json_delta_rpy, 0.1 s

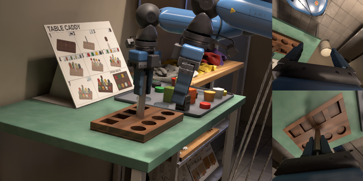R 436 1 111, -1 1 -100, -46 -89 0, 25. L 267 238 175, 17 3 -98, -12 99 0, 94. Base. Camera 46 1284 422, 30 -93 -23, -94 -32 8

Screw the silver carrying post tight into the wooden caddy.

{"right": {"rotation": {"roll": 0.0, "pitch": 0.0, "yaw": -11.5}, "grip": 0.16}}
